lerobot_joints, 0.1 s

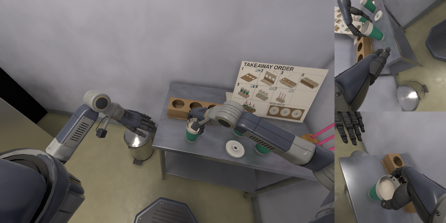R joints 38 68 -91 103 50 -61 31, 483 -37 117, 0 0 -100, 79 61 0, 71, tips 15 7 124, 21 92 125, 4 92 125, -13 86 121, -28 89 109. L joints 76 47 -77 109 67 -90 -56, 405 251 101, 11 22 -97, -25 95 19, 29, tips 56 -104 74, 27 -143 97, 5 -153 101, -18 -145 97, -40 -123 85. Torso joints 591. Base. Camera 108 17 648, 63 14 -77, 21 -98 0
{"right_j1.pos": 37.6, "right_j2.pos": 68.0, "right_j3.pos": -91.2, "right_j4.pos": 102.6, "right_j5.pos": 50.0, "right_j6.pos": -61.0, "right_j7.pos": 31.0, "right_grip.pos": 74, "right_thumb_x.pos": 14.8, "right_thumb_y.pos": 6.5, "right_thumb_z.pos": 124.4, "right_index_x.pos": 20.9, "right_index_y.pos": 92.1, "right_index_z.pos": 125.0, "right_middle_x.pos": 3.6, "right_middle_y.pos": 92.5, "right_middle_z.pos": 124.7, "right_ring_x.pos": -12.8, "right_ring_y.pos": 86.5, "right_ring_z.pos": 121.3, "right_little_x.pos": -28.0, "right_little_y.pos": 89.0, "right_little_z.pos": 109.3, "left_j1.pos": 76.0, "left_j2.pos": 46.7, "left_j3.pos": -77.3, "left_j4.pos": 108.9, "left_j5.pos": 66.9, "left_j6.pos": -89.8, "left_j7.pos": -55.9, "left_grip.pos": 31, "left_thumb_x.pos": 55.6, "left_thumb_y.pos": -103.8, "left_thumb_z.pos": 74.1, "left_index_x.pos": 27.0, "left_index_y.pos": -143.0, "left_index_z.pos": 96.7, "left_middle_x.pos": 4.7, "left_middle_y.pos": -153.4, "left_middle_z.pos": 101.5, "left_ring_x.pos": -17.5, "left_ring_y.pos": -145.2, "left_ring_z.pos": 97.4, "left_little_x.pos": -39.8, "left_little_y.pos": -122.9, "left_little_z.pos": 85.4, "t1.pos": 591.0, "forward.pos": 0.0, "left.pos": 0.0, "turn_left.pos": 0.0}

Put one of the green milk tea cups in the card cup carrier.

{"right_j1.pos": 37.6, "right_j2.pos": 68.0, "right_j3.pos": -91.1, "right_j4.pos": 102.6, "right_j5.pos": 50.0, "right_j6.pos": -61.0, "right_j7.pos": 31.0, "right_grip.pos": 56, "right_thumb_x.pos": 15.8, "right_thumb_y.pos": 22.2, "right_thumb_z.pos": 123.5, "right_index_x.pos": 21.0, "right_index_y.pos": 77.7, "right_index_z.pos": 125.0, "right_middle_x.pos": 4.7, "right_middle_y.pos": 86.4, "right_middle_z.pos": 124.8, "right_ring_x.pos": -12.7, "right_ring_y.pos": 85.2, "right_ring_z.pos": 121.3, "right_little_x.pos": -27.0, "right_little_y.pos": 87.1, "right_little_z.pos": 109.3, "left_j1.pos": 76.0, "left_j2.pos": 46.7, "left_j3.pos": -77.3, "left_j4.pos": 108.9, "left_j5.pos": 66.8, "left_j6.pos": -89.8, "left_j7.pos": -55.9, "left_grip.pos": 31, "left_thumb_x.pos": 55.6, "left_thumb_y.pos": -103.8, "left_thumb_z.pos": 74.1, "left_index_x.pos": 27.1, "left_index_y.pos": -142.7, "left_index_z.pos": 97.5, "left_middle_x.pos": 4.7, "left_middle_y.pos": -152.8, "left_middle_z.pos": 101.8, "left_ring_x.pos": -17.4, "left_ring_y.pos": -144.6, "left_ring_z.pos": 96.7, "left_little_x.pos": -39.7, "left_little_y.pos": -122.9, "left_little_z.pos": 85.5, "t1.pos": 591.0, "forward.pos": 0.2, "left.pos": 0.0, "turn_left.pos": 0.0}
